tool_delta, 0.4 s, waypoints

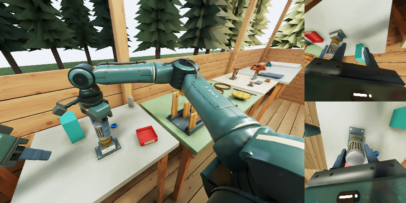R -194 294 295, 0 100 0, -84 0 54, 53. L -297 243 157, 0 88 48, -100 0 -1, 53. Base. Camera 1204, 0 50 87, 100 0 0

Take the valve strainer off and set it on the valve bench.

R500500500500500569500 L500500500 B500500500
